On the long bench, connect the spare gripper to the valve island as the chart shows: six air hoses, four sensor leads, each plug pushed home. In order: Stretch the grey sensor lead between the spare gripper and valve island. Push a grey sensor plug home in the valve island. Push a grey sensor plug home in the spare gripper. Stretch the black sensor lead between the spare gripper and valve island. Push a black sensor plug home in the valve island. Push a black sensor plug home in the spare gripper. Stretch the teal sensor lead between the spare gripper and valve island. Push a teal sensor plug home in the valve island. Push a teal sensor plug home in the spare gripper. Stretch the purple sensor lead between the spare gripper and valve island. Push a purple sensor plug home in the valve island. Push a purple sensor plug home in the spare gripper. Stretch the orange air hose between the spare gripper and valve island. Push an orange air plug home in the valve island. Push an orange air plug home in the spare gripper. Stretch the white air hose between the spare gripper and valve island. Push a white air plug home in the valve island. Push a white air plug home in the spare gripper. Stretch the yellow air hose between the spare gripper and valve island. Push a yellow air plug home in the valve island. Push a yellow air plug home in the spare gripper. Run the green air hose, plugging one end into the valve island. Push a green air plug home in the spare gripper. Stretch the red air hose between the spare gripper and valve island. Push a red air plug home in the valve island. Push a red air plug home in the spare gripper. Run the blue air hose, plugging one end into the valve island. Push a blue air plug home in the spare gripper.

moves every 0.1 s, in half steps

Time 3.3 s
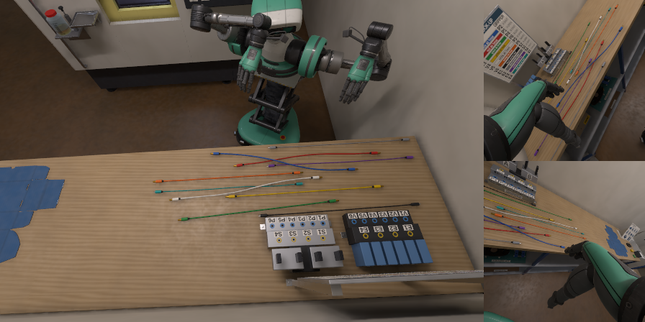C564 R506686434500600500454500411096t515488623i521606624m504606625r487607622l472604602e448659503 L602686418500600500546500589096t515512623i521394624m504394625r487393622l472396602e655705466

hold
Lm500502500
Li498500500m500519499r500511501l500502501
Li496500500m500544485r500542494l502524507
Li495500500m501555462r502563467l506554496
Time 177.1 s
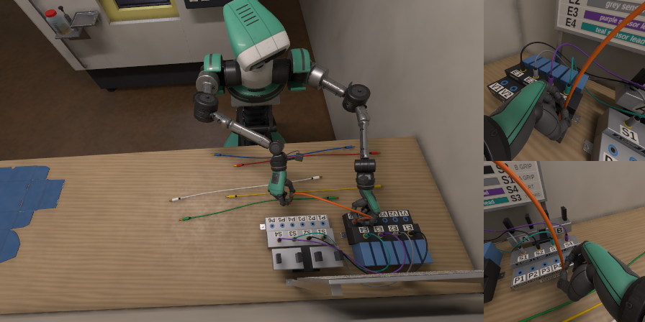C564 R540723312554576464445500416000t518537607i519553608m506545563r490543555l478542551e457684396 L600733292452570447427501568000t518462606i520447607m506455563r490457556l478458551e618703419

R490500481499508498500 L504510498t502485491i503513491m500501503r500501502l500501501
R488500483499506498500 L502508499t500499498i500499498m500502507r500501503l501502505
R488498483497506497500 Lt500508500i499489500m500501506r500502508l501503506
R487498484497506497500 Lt499511502i498487501r500502507l501501506
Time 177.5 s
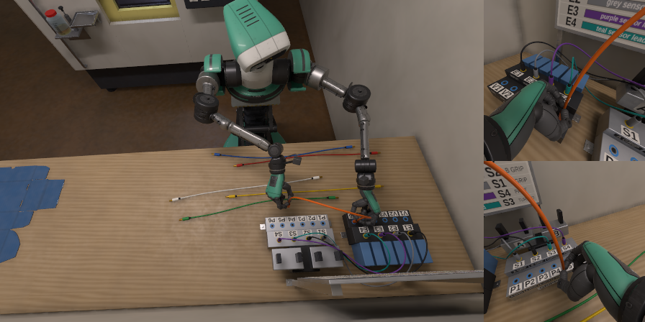C564 R538722308554574460441499419000t518537607i519553608m506545563r490543555l478542551e457684396 L601734292452571448427500568002t518465605i519441607m506456569r490459562l479461556e618703419

R487498486498508496500 Lt499512503i498487502m500500502l500500504
R487498486499508498500 Lt499506501i499495500m500500505r500501503l500500503
R488496488497506499500 Lt500500499i500500499
R488496488497506497500 L501496502t500498499i500502500
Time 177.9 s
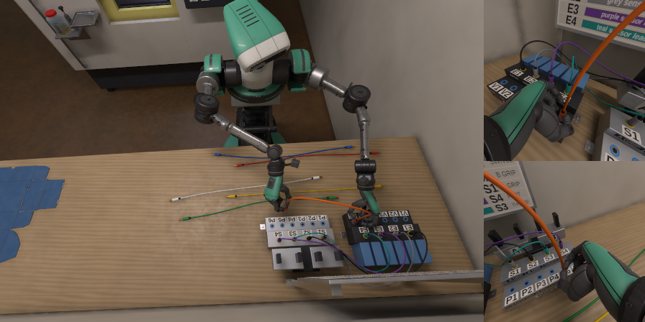C564 R535722305553573457438499422000t518537607i519553608m506545563r490543555l478542551e457685396 L601734292452571448427500568013t517473606i517433607m506456573r490460566l479461560e618703419

R487498486498506496500 L504492505
R487498484498506496500 L508486509
R489498485497506499500 L513476521
R488500483497506499500 L513468531500502500500
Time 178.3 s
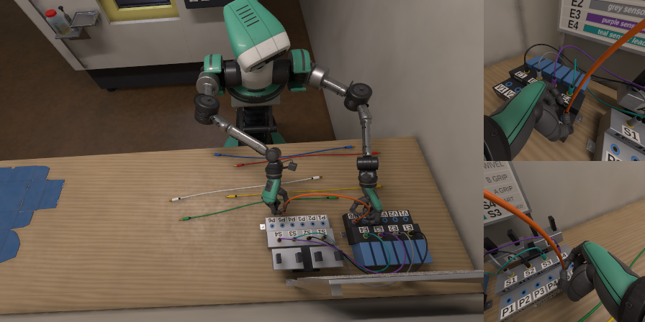C564 R533721301552572454434499425000t518537607i519553608m506545563r490543555l478542551e457685396 L603731294452571448426500568012t517472606i517434608m506456574r490460566l479461560e619702421

R491502480499506498500 L505466542502506499500
R494504476499504498500 L489472546503510497500
R496506471 L473478553507512495500
R499510468 L460482558506516493500
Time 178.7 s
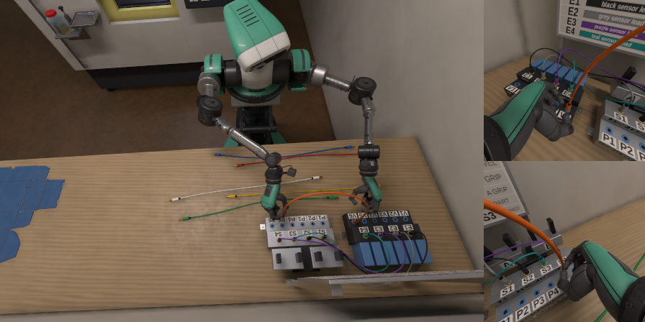C564 R532722296552571452433500426000t518537607i519553608m506545563r490543555l478542551e460688395 L600725305451573453431500572012t517472606i517434608m506456574r490460566l479461560e625700428

R500510465 L452484562506518493500e522488536
R502510469t501513493i503488492 L451484558507518495500
R500506480t501515491i503486491 L469488539506512498500
R499504492t502517490i504484489 L487498516504506498500
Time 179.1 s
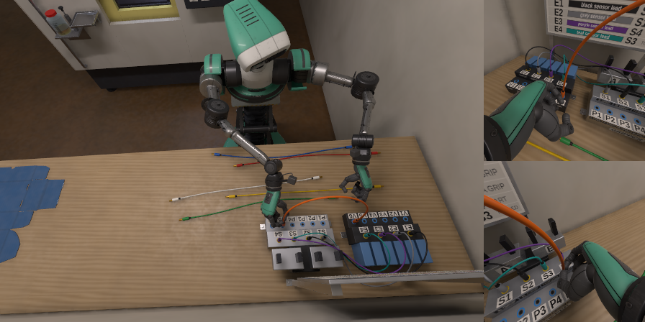C564 R532724291552571452433500426000t518538607i519553608m506545563r490543555l478542551e466692395 L592723315449576460438500579012t517472606i517434608m506456574r490460566l479461560e629699435

R499500498t501513493i503488492
Rt501511493i503489493 L497500499
hold
hold
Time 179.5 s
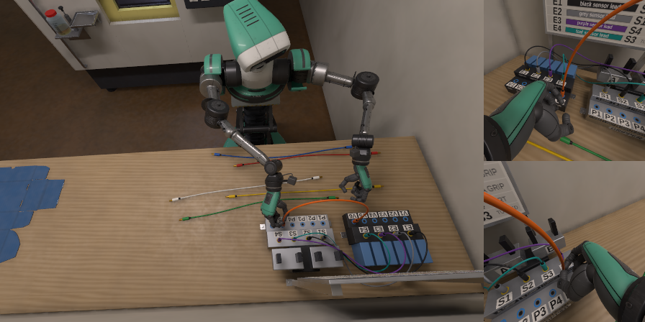C564 R532724290552571452433500426000t518537607i519553608m506545563r490543555l478542551e466692395 L592723315449577461439500579012t517472606i517434608m506456574r490460566l479461560e629699435

Rt501512494
hold
R499504503
R498512510
R496518510
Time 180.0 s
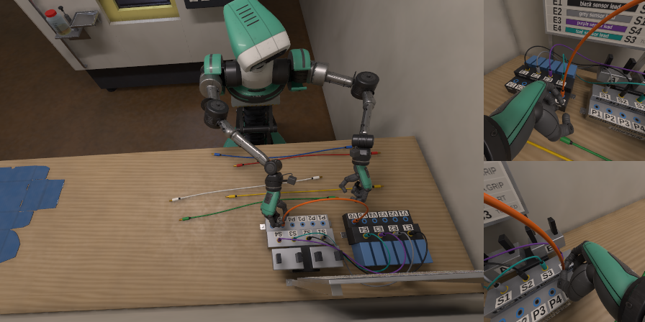C564 R532725291552571452433500426000t518537607i519553608m506545563r490543555l478542551e465692395 L592723315449577461439500579012t517472606i517434608m506456574r490460566l479461560e629699435

R499518507
R498516501
R502516499
R500512500
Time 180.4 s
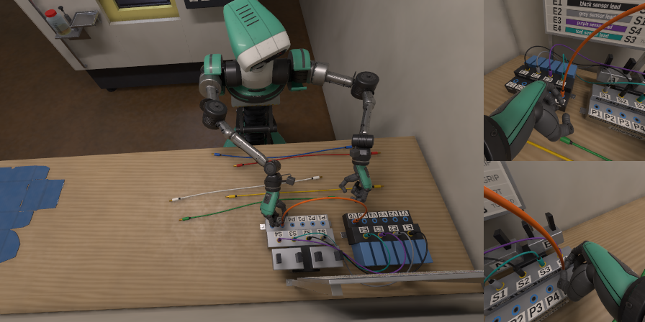C564 R532729292552571452433500426000t518537607i519553608m506545563r490543555l478542551e464693395 L592723315449577461439500579012t517472606i517434608m506456574r490460566l479461560e629699435

Rt501513493i503488493
R500506500t501515491i503486491
Rt502517490i504484489
Rt502519488i504483487
R505506496t503522486i505480485
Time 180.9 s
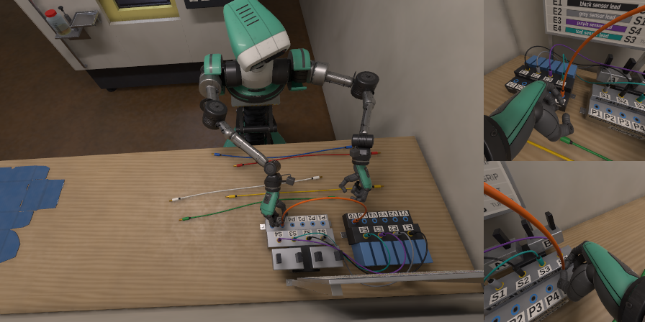C564 R532729292552571452433500426000t518538606i519553608m506545563r490543555l478542551e464693395 L592723315449577461439500579012t517472606i517434608m506456574r490460566l479461560e629699435

R511508489t503522485i505479484e522520500
R512514488e523526499
R509522492e517526499
R507524495500502500500e511522500
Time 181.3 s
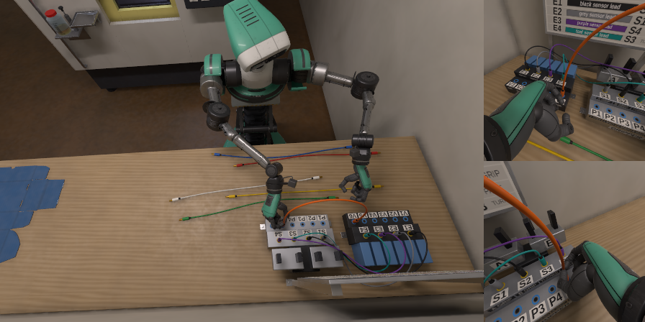C564 R533730290552571452433500426000t518538606i519553608m506545563r490543555l478542551e467696395 L592723315449577461439500579012t517472606i517434608m506456574r490460566l479461560e629699435

R503526497e508522499
R505532496e508524499
R507536495e509524501
R507538495e509522501
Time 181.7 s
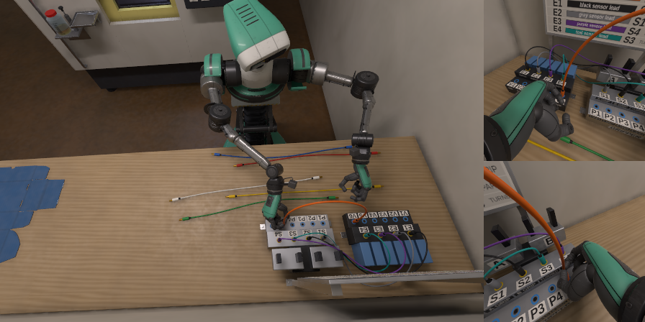C564 R534732290552570451432499427000t519538606i519553607m506545563r490543555l478542551e469700394 L592723315449577461439500579012t517472606i517434608m506456574r490460566l479461560e629699435

Re506516499
hold
hold
hold
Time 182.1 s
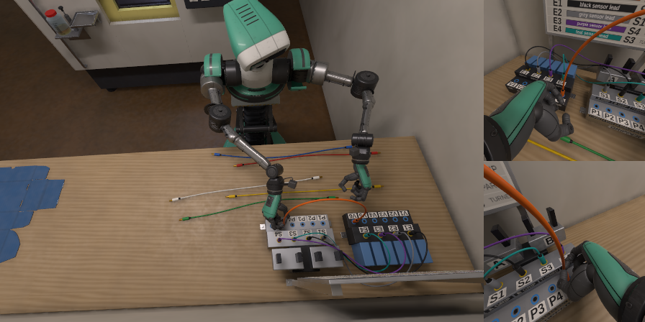C564 R534732290552570451432499427000t519537605i519553607m506545563r490543555l478542551e469700394 L592723315449577461439500579012t517472606i517434608m506456574r490460566l479461560e629699435

Ri504480486
hold
hold
hold
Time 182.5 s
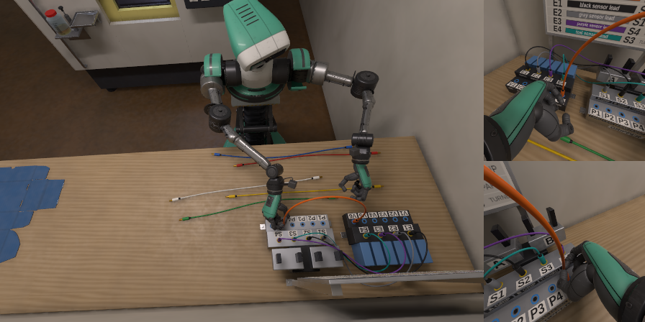C564 R534732290552570451432499427000t519537605i519553607m506545563r490543555l478542551e469700394 L592723315449577460439500579012t517472606i517434608m506456574r490460566l479461560e629699435

hold
hold
hold
hold
R503516497 L495502504504504494500t500497500i500504500
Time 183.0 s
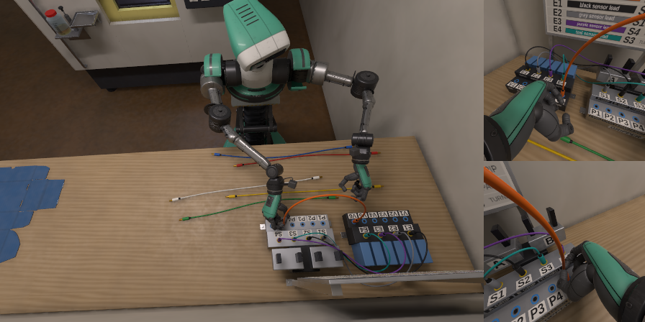C564 R534732290552570451432499427000t519537605i519553607m506545563r490543555l478542551e469700394 L592722315449577460439500579012t517472606i517434608m506456574r490460566l479461560e629699435

R503504497t502522487i504480486r499500500e500508500 L490498513507508486500
R503502497t501516491i503487491m500499503r500499502l500499501e500510500 L486494519509508481500t500497500
Rt500502498i500501498m500498507r500499504l501498505 L485494522509508481500t500499500i500502499
Rt499492502i499511500m500499509r500498509l501497506 L483496522508508483500t500496498i501506497m500500498r500499498l500499498
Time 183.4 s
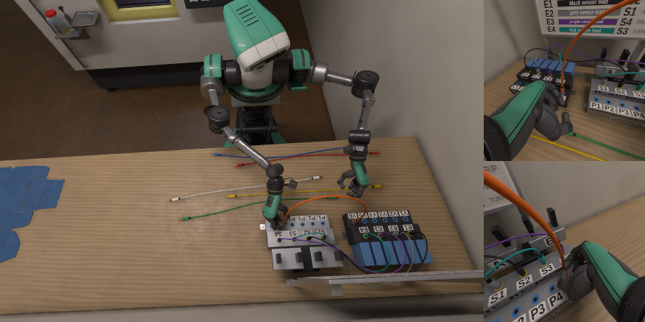C564 R534732290552571452432500427000t519538605i519554607m506544566r490542557l478541552e468701394 L590722319457584467443503582007t517469606i518438608m507456574r490460566l479461560e629697435

Rt499490501i499513500m500500507r500498505l500499505 L485498522508508483500t501500500i500501500m500500501r500499500l500499500
Rt498489502i498512501m500500505r500499502l500500502 L485500522510508483500t500498499i500503499m499500500r500500499l500500499
R496496502t499495500i499504501m500500502r500500502l500500502 L483500522509508481500t500501501i500497501m500500501r500500501l501500501
R486482513t500499500m500500502r500500502 L483500522507508482500i500498501
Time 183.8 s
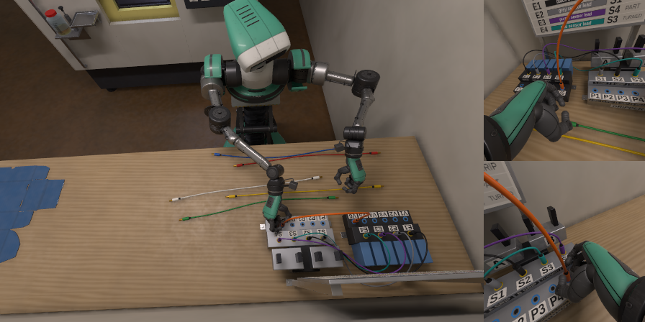C564 R534732289552571452432500427013t517527607i517567608m506543573r490541563l478539557e468701394 L587722324466590474448505586003t518467605i518441607m506456574r490459565l478461559e628696435

R472466525501498502500t500503500i500497500m500500501r500500503l501500502 L485502522507508482500m500500501r500500501
R450460536502496506500t501505500i501495500 L485504522510510483500
R431464542504492509500t501505498i501495498m500500499 L485504522510510483500
R410472549504488516500t500500499i500498500m500501500 L485506522509508481500
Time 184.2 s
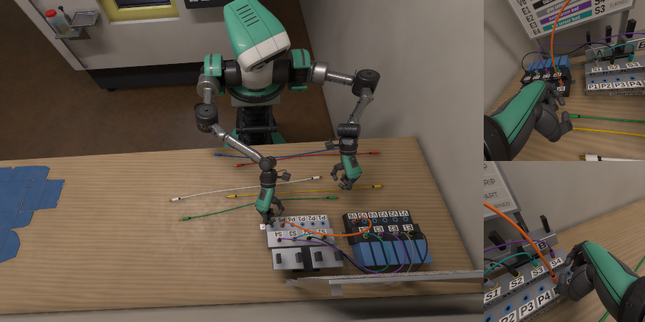C564 R525726296550573453434498425007t518531606i518563608m506543574r490541566l479539559e453696394 L585723329476595481455506589005t518467606i518439608m506456574r490459566l479461560e628695434

R395478555507484521500t500499499i500498499m500501500 L486508519507508482500
R385482558508480525500t500506498i501492497m500500498r500500498l500500498 L486508519507508482500
R385484558508480525500t500501501i500499500m500499500r500499500l500500501 L486510519510508483500
R385486556509480527500t501504499i501496499m500499499r500500499l500500499 L486512519510508483500e494488492
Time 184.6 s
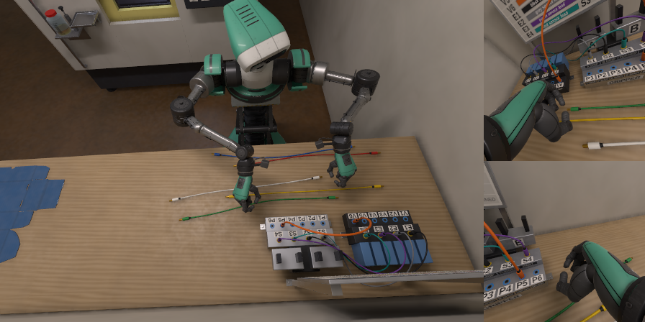C564 R503722308543582462444491418001t518534605i519558606m506544573r490540565l479539558e428691399 L583724333488599488461507592005t518467606i518439608m506456574r490459566l479461560e627694433

R385490551510478528500t500498502i499504502m500500502r500500501l500500501 L488514518509508481500e495488493
R383496546511478530500r500500501 L488514518507508482500e494490492
R382502539511476532500 L488518518507508482500
R381510533512474534500 L487518516508508483500
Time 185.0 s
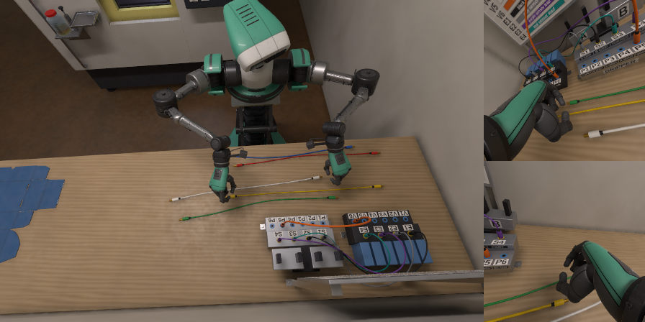C564 R479721317530591473459486410005t518533607i518561608m506543574r490540566l479539559e410689410 L581728337501600493467507594005t518467606i518439608m506456574r490459566l479461560e626692431

R382514524512474534500 L487518516510508483500
R382522518513472536500 L487518516509508481500
R381526512512472538500 L487518516509508481500
R381532507511470541500 L487520516507508482500
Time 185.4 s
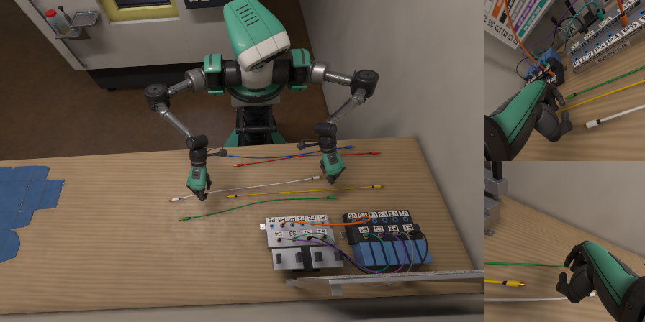C564 R454726322510598484481486403005t518533607i518561608m506544575r490540566l479539559e399692420 L579731340513599499473504596005t518467606i518439608m506456574r490459566l479461560e624691429

R382536503512470543500 L487520516508508483500
R381538501514468542500 L488520518510508483500
R381538501514468542500e482508523 L490520517510508483500
R380538503512468543500e481506526 L487520516507508482500
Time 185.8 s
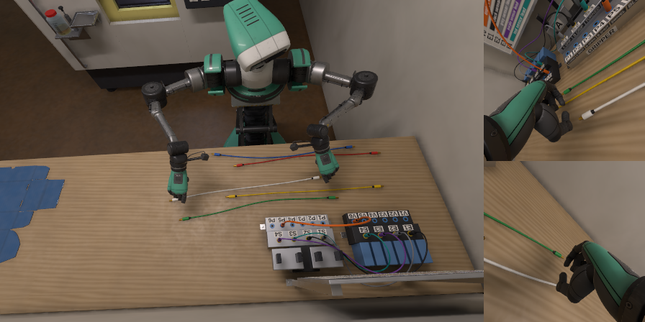C564 R428733322484598492506493400005t518533607i518561608m506544575r490540566l479539559e394694425 L577735344526597504479502598005t518467606i518439608m506456574r490459566l479461560e622691427

R389534504510472539500 L489518515507508482500e490492487
R429524502507482525500 L494512511
R472506501 L497500503
hold
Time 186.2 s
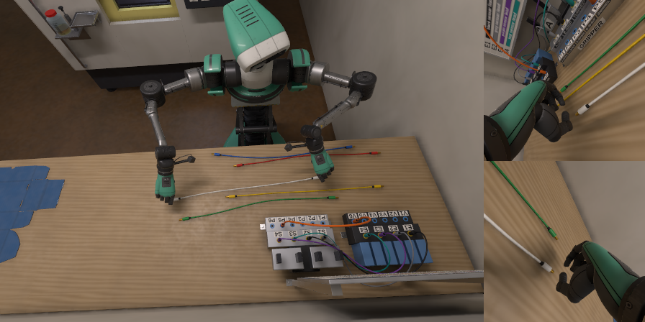C564 R412738322467594493520500402005t518533607i518561608m506544575r490540566l479539559e392695429 L575738346534594506483500598005t518467606i518439608m506456574r490459566l479461560e621690425

R503498501 L501500502500500500500
hold
hold
hold
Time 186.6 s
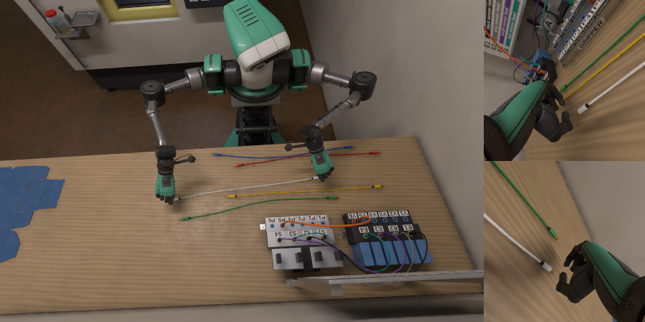C564 R412738323467594493520499402005t518533607i518561608m506544575r490540566l479539559e392695429 L575738346534594506483500598005t518467606i518439608m506456574r490459566l479461560e620690425

R502500499
hold
R500500500
hold
L500500500
R507504501499498509500 L495504498501500493500
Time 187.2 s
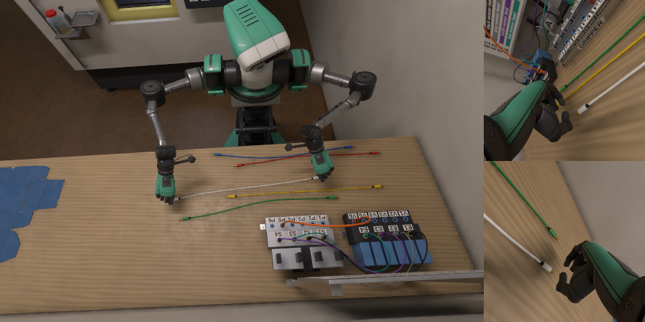C564 R412738322467594493520499402005t518533607i518561608m506544575r490540566l479539559e392695428 L576738346534594506483500598005t518467606i518439608m506456574r490459566l479461560e621690425

R520510500496496521500 L483510496504502479500
R530514500493496534500 L474518496506504467500
R533518501492496536500 L472520495506504463500
R533518501492496536500 L473520494505504461500
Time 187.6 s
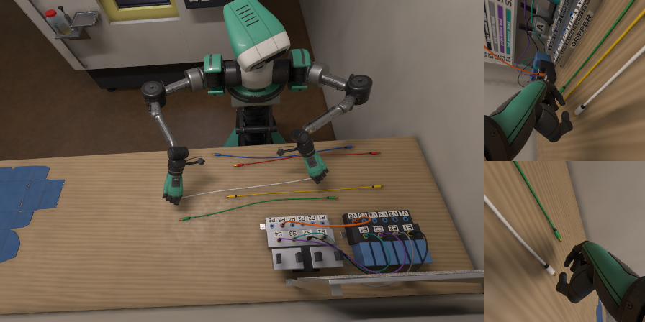C564 R417741322449585488522500403005t518533607i518561608m506544575r490540566l479539559e394695426 L572741346551586508484500599005t518467606i518439608m506456574r490459566l479461560e613688418

R533516501492494536500 L473520494505504461500
R527512502494496531500 L479516496505502470500e448492464
L488508498
L496500502500500496500
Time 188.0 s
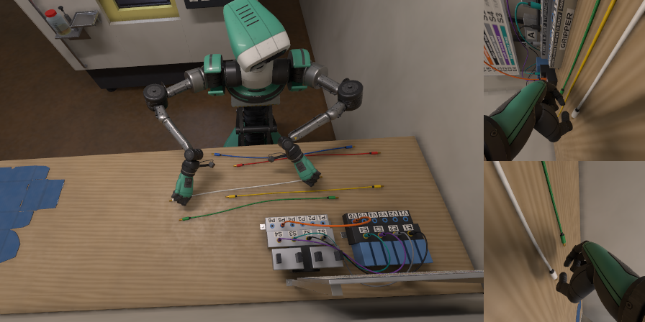C564 R421743322434573483525500403005t518533607i518561608m506544575r490540566l479539559e397695422 L569743345568573509486501599005t518467606i518439608m506456574r490459566l479461560e603687410

hold
hold
hold
R499520503500498500500 L500520500
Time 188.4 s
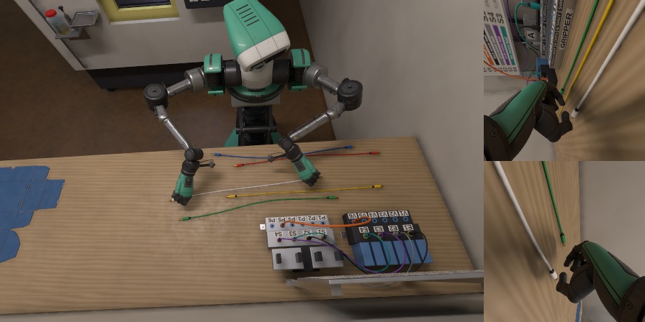C564 R421743322434573483525500403005t518533607i518561608m506544575r490540566l479539559e397695422 L568744345568573509486501599005t518467606i518439608m506456574r490459566l479461560e603687410

R499538503500494500500 L500538500501502502500
R499544503500494500500 L500544500
R501532502t499503500i500497500 L499534503500502500500t500498500i500503500
R501522502500498500500t500505500i501495500 L499520503t500495500i500505500
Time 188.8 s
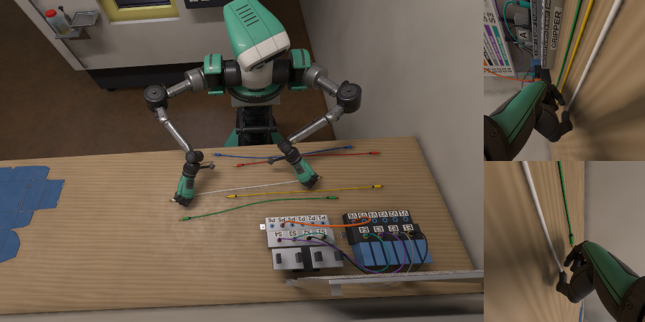C564 R421750323435573481528500404004t518533607i518561608m506544575r490540566l479539559e396697422 L568751345568573509487500599005t518467606i518439608m506456574r490459566l479461560e603690409

R501510502 L501510502i500505500
R498504501i500495500 Li501505500
Ri500495500 Li501505500
Rt500501500 L500500500i501505499
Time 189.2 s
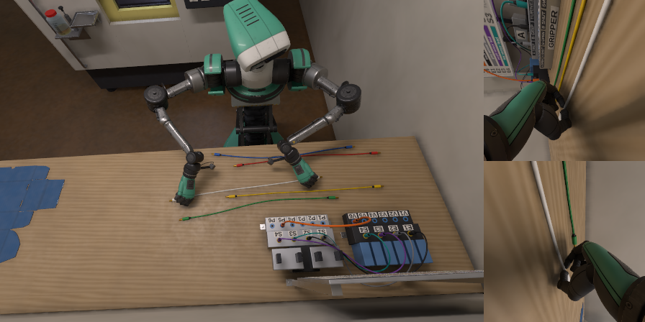C564 R421751323435573480529500404000t518537607i519556608m506543575r490540566l479539559e396698422 L568752345568573508488500599000t518463606i519444608m506457574r490459566l479461560e603691409

Rt500502500i501495500 Lt500498500i501506499
R498502501t500504499i501495499 Lt500497500
Rt500500499i500499499 Lt499500500i500501499
Rt501509495i502491495m500500498r500500499l500500499 Lt500491495i501509494m500500498r500500499l500500499
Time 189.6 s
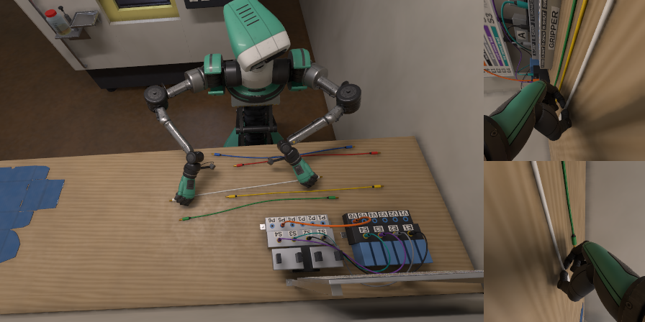C564 R421751323435573480529500404000t518537607i519554609m506543575r490540566l479539559e396698422 L568752345568573508487500599000t518463607i519446609m506456574r490459566l479461560e603691409

Rt502517489i503484489m500500497r500500497l500500497 Lt502483489i503516488m500500497r500500497l500500497
Rt503523484i504479484m500500497l501500497 Lt503478485i505521484m500500497
Ri503480485m500500497r500500497 Lm500500497r500500497l501500497
R499500503499500498500t503522485m500500497r500500497l501501498 L498498501501500502500m500500497r500500497l501499498
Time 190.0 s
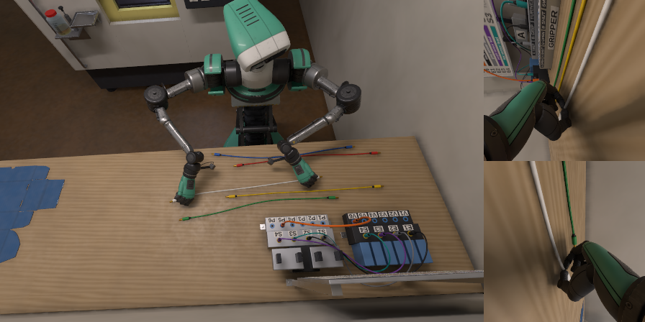C564 R421752323435573481529500404000t518538606i519554608m507544571r490540563l479539556e396698422 L568752345568573508487500599000t518462606i519447608m506456571r490460563l479461557e603691409

R505482507502504484500m500500497l501501498 L493480505498502516500m500500497l501499498
R512462512506508467500m500500497r500500497l500500498 L487460510497502534500t503480486i505519485m500500497r500500497l500500498
R518444516505510456500m500500497r500500497l500500498 L482446514495502544500t502483489i504516488m500500497l500500498e550486542
R519442520506512454500t503520486i504481486m500500497l500500498 L479446518494502548500t501486492i503513491m500500497r500499497l500500498e549488544
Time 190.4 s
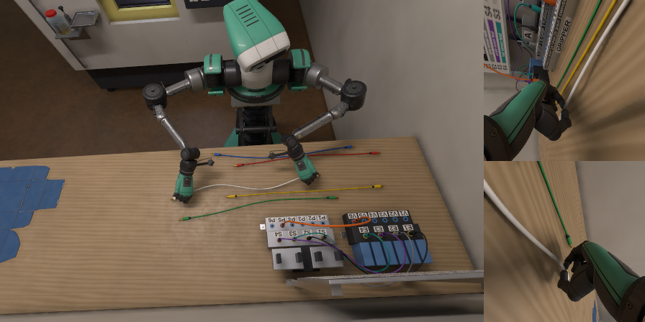C564 R424746325449585485524497403000t518538607i519553608m507544567r490540559l479540554e394697425 L566747347553585507489499599000t518462606i519447608m506456567r490460560l479460554e610690414

R521446524507512451500t502517489i503484489m500500497r500501497l500501498 L475446513494502548500t501489494i502511493m500500497r500499497l500499498
R525448528507512451500t501513493i502488493m500500497l500501498 L473446507494502548500t501488493i503512492m500500497l500499498
R531450532506512454500t501512493 L469448504495502545500r499499498
R535450537506512454500m500501498r499501499l500501499 L464448502495502545500t501489494i502511493m500499498l500499499
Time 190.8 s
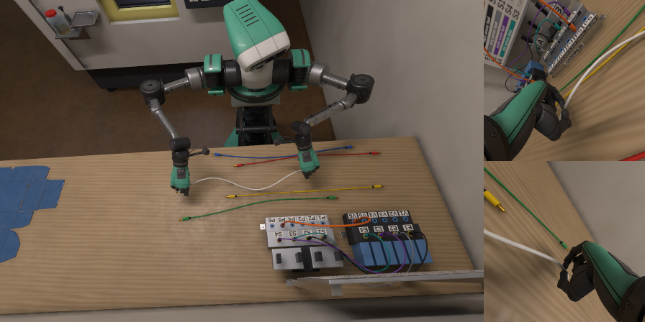C564 R430736331479597493514496401000t518538607i520554608m507544564r491541557l479541551e391696431 L559736348522598503490500600000t518463607i519447609m506456564r490459557l479459551e617689422

R538450538506510454500t502515491i502486491 L464450502495502545500r500499499
R540452537507510456500t502517489i502484489r499502499 L467450499495502545500r500498499
R546456532507510460500t502519488i503483488 L475454498496500541500t501488493i503512492
R554462525506510463500t503521486i504481486 L484460494496500536500t501489494i502511493
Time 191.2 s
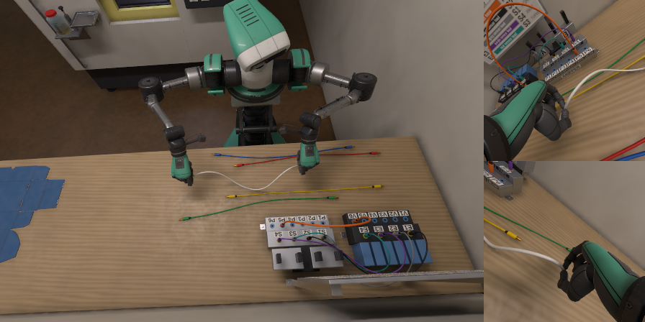C564 R440726339509600497506497400000t518538607i519553608m507545562r490542556l478542551e388696435 L551726348491600500491500600000t518463607i519447609m506455562r490457556l478458551e621691426

R562466517506508467500 L496466491496500532500e518506521
R569470510504508474500t502516490i503485490m500501499r500501499l500501499e510484487 L508470488497500528500e518504523
R581474500502506480500t501512493i502489493e518476475 L520474485496498521500
R588478493502506484500t501511494i502489494e524478464 L532478482498498516500
